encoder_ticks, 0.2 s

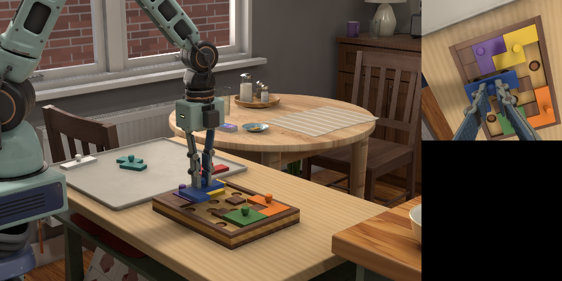R joints 37 22 16 120 -10 39 -102, 403 -165 94, 0 0 -100, 100 -5 0, 16. Torso joints 380. Base. Camera -434 -1195 578, 62 73 -29, 76 -65 -1
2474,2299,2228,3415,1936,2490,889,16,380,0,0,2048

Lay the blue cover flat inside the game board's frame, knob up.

2472,2299,2227,3415,1935,2490,892,12,380,0,0,2048
